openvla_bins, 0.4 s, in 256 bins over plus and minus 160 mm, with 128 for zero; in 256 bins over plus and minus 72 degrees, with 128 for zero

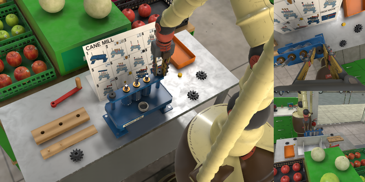R 104 -93 1338, -3 60 80, 95 -22 20, 30. Base. Camera 1233, 3 -60 -80

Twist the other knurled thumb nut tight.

128 128 129 126 165 177 49 128 128 128
